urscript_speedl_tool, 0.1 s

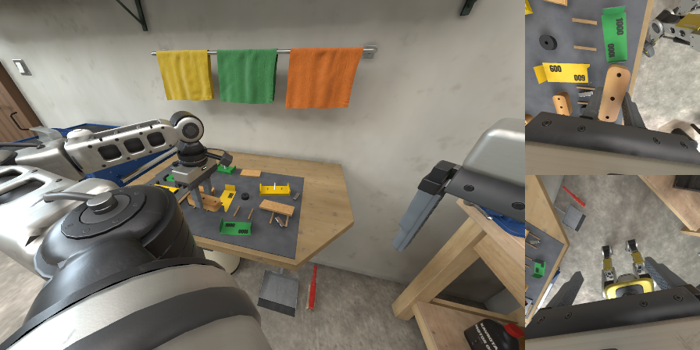R 181 152 68, 0 100 0, 56 0 -83, 110. L -169 328 388, 1 100 -1, -37 0 -93, 33. Base. Head 56 32. Camera 433, 0 54 84, 100 0 0

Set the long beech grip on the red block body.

speedl(in_tool([0.000, 0.000, 0.000, 0.00, 0.00, 0.00]), a=5) # right
rq_move(0) # right
speedl(in_tool([-0.227, 0.014, -0.021, -0.02, -0.01, -0.14]), a=5) # left
rq_move(255) # left
set_base([0.000, 0.000, 0.00])
set_head([0.00, 0.00])
